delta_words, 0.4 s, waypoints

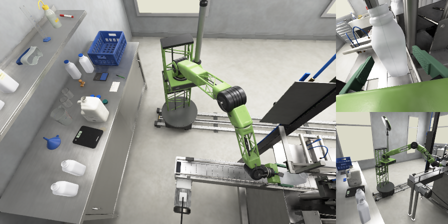R 692 1137 193, 95 28 -11, -11 1 -99, 104. Camera 2177, -5 85 52, 100 6 0

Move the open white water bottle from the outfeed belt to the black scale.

R right 39 down 1 near 5 tipaway 0
